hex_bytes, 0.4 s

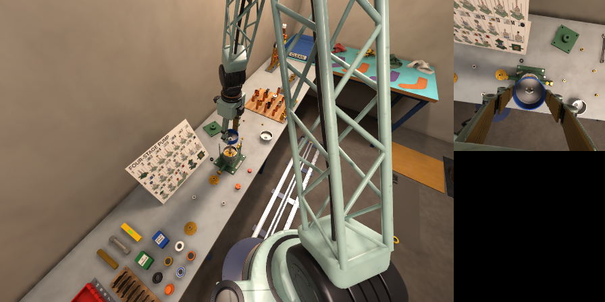R 20 684 600, 0 100 0, 55 0 84, 89. Base. Head -2 55. Camera 1761, 0 82 58, 100 0 0

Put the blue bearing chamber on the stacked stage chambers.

7FD7F8A7D8008008008CD800800800800800
